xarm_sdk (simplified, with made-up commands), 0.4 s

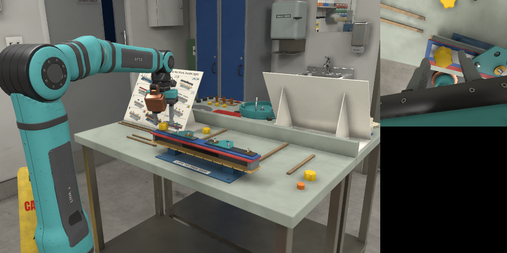R 575 24 121, 0 0 -100, 25 -97 0, 52. Base. Camera -461 -635 477, 85 44 -30, 46 -89 -3
arm.set_servo_cartesian([575.3, 24.3, 121.1, 179.9, 0.2, 14.7])
arm.set_gripper_position(399)
base.move(0.0, 0.0, 0.0)

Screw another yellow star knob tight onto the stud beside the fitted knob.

arm.set_servo_cartesian([605.9, 21.3, 168.8, 180.0, 0.2, 47.0])
base.move(-0.1, -0.1, 0.0)
